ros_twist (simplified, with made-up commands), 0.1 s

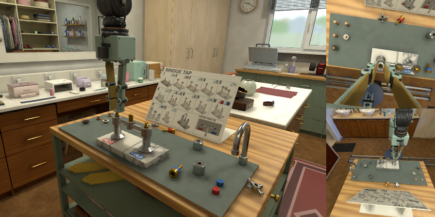R 807 -86 1029, 0 0 -100, -1 -100 0, 25. Camera 323 -681 1257, 75 59 -30, 63 -78 4

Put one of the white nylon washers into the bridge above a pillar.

twist: {linear: {x: -0.005, y: 0.000, z: -0.020}, angular: {x: 0.00, y: 0.00, z: 0.00}}
gripper: {position: 0.016}
